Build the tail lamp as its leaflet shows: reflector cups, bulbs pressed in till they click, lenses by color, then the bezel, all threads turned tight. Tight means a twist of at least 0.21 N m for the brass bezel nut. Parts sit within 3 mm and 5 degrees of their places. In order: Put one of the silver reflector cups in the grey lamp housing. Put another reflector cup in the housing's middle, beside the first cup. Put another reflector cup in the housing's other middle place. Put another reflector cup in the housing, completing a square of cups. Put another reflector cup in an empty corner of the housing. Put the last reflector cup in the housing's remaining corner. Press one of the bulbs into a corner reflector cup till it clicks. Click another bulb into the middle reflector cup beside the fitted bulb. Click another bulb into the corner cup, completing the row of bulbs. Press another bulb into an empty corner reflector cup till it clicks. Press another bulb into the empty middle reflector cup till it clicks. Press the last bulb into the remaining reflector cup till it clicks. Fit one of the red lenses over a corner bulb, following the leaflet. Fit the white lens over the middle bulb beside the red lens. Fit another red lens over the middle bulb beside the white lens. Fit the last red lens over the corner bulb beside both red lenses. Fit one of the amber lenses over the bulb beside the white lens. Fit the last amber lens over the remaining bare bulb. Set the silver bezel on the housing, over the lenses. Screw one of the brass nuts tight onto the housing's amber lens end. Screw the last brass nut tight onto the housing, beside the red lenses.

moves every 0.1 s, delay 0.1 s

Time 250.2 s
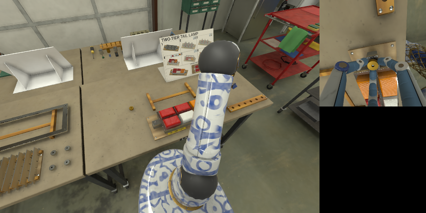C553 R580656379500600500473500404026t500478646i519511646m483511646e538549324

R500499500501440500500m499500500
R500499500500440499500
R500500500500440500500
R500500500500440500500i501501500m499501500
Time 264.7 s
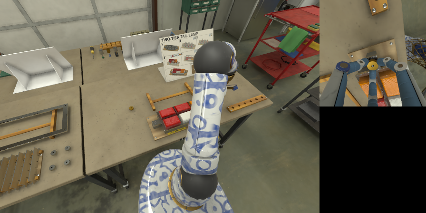C553 R580656379500600500454500411023t500480646i517510646m483510647e535551326

R500498500500499500500i501500500m499500500
R500497500500493500500t500498500i502501500m499500500
R500498500500473500500t500498500i502501500m499501500
R500499500500453500500t500497500i502502500m498501500e514495492
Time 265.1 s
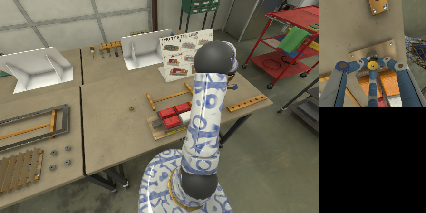C553 R580656379500600500457500410026t500479646i518510647m482511647e535550326

R500500500501442500500t500498500i501501500m498501499
R500500500501439500500
R499500500500439500500i501500500m498501500
R500499500500440500500m499501500
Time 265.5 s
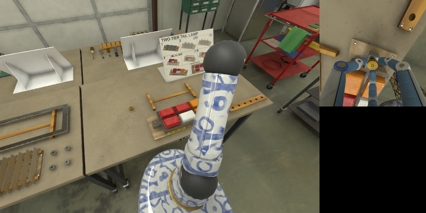C553 R580656379500600500531500405031t500476646i520512647m480511647e541548323

R500499500500440500500
R500500499501440500500i501501500
R500500500501440500500
R500499500500440500500
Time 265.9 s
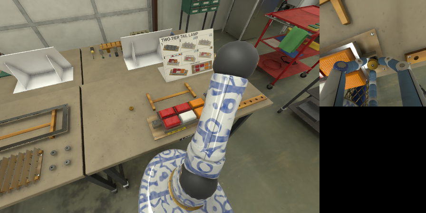C553 R580656379500600500593500463032t500476646i521512647m479512647e546547320

R500499500500439500500e516499493
R500500500500440500500
R500500500500440500500
R500500500500439500500t500499500
